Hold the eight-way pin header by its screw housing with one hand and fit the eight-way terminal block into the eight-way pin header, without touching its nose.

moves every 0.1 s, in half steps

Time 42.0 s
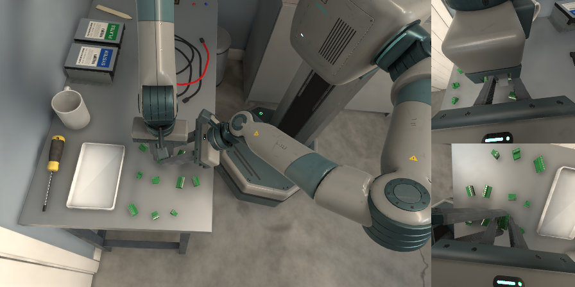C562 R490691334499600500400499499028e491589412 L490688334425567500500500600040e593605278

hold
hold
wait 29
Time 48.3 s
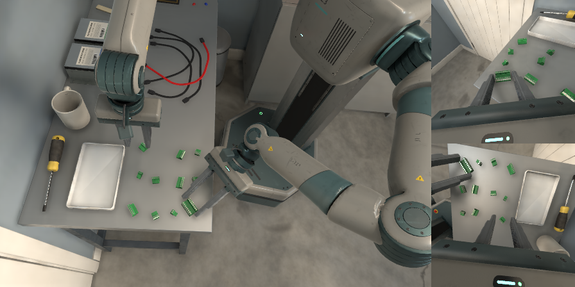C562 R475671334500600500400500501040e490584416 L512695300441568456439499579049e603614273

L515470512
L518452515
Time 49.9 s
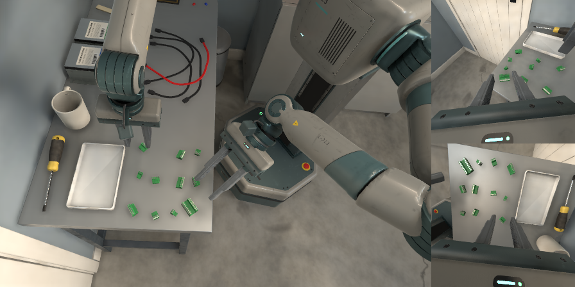C562 R475671333500600500400500501040e490583416 L519673305441568456439499579049e607599272

hold
hold
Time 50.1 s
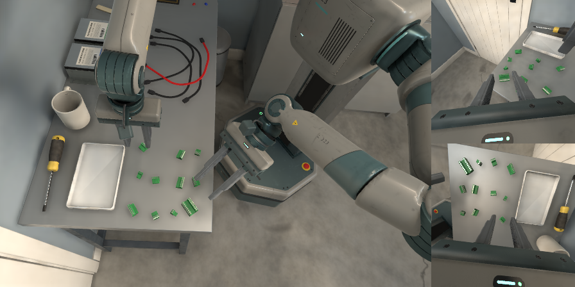C562 R475671334500600500400500501040e490583416 L518673306441568456439499579049e607599272

hold
hold
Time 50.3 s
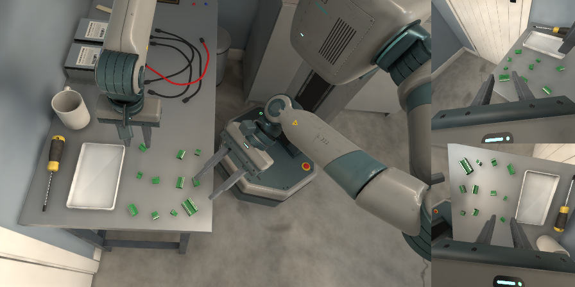C562 R475671334500600500400500501040e490583416 L518673306441568456439499579049e607599272

hold
hold
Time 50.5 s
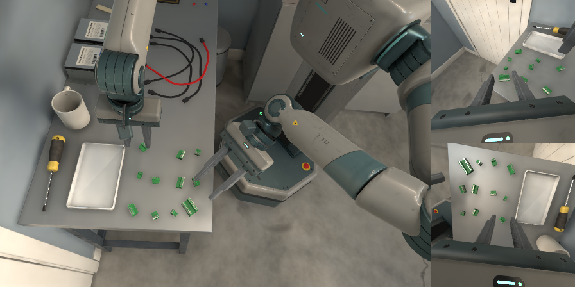C562 R475671334500600500400500501040e490583416 L518673306441568456439499579049e607599272

hold
hold
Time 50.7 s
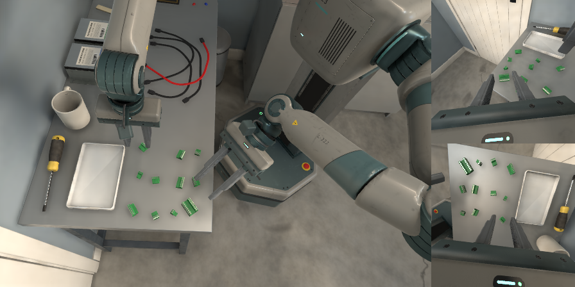C562 R475671334500600500400500501040e490583416 L518673306441568456439499579049e607599272

done
